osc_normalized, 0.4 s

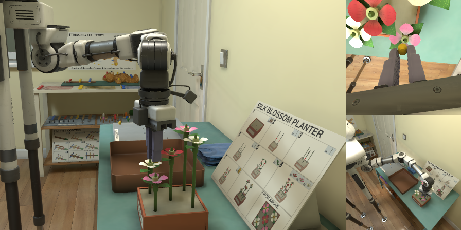R 533 -531 199, 0 0 -100, 35 -94 0, 13. Base. Camera 434 -1248 466, 19 95 -23, 98 -19 2

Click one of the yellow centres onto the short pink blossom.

[-0.008, -0.026, -0.103, 0.000, 0.000, 0.000, 0.87, 0.000, 0.000, 0.000]
